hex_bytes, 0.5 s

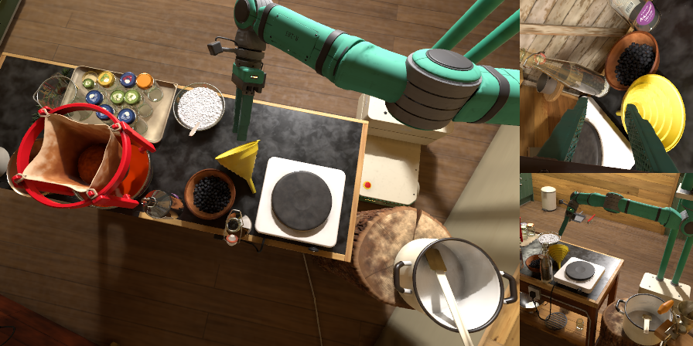R -56 653 246, -16 62 -77, -28 72 64, 50. Camera 1660, 0 98 20, 100 0 0

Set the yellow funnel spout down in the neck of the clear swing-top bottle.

7E39D78888828928509C1
